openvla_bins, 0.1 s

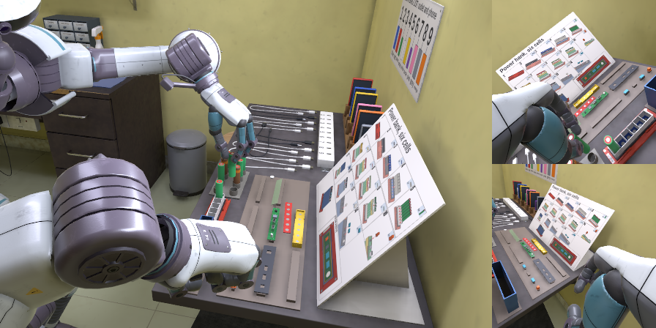R -50 168 524, -16 68 72, 93 -14 34, 11, tips 24 36 133, 26 80 135, 9 54 92. L -37 -26 932, 0 87 49, -91 -20 35, 8, tips 22 -44 153, 30 -73 154, 5 -72 154. Base. Camera 578, 4 -87 -50

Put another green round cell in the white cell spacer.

128 128 128 128 128 128 23 128 128 128 128 128 128 128 128 128 121 128 113 127 133 131 0 128 128 128 128 128 128 128 128 128 128 128 128
